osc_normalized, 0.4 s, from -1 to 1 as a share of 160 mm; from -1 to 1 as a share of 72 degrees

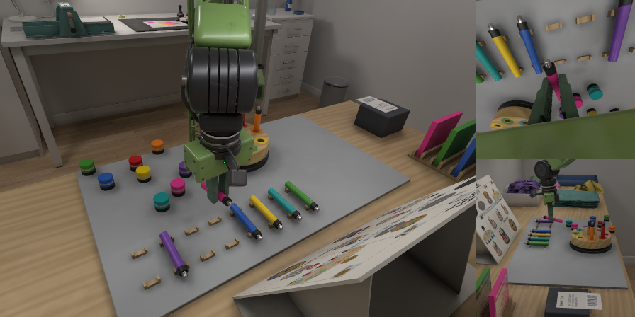R 979 72 63, -9 -1 -100, 60 -80 -4, 14. Base. Camera 1386 93 442, -82 3 -57, -1 100 6

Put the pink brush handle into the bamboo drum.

[-0.345, -0.089, 0.188, 0.152, -0.147, 0.051, 1.00, 0.000, 0.000, 0.000]
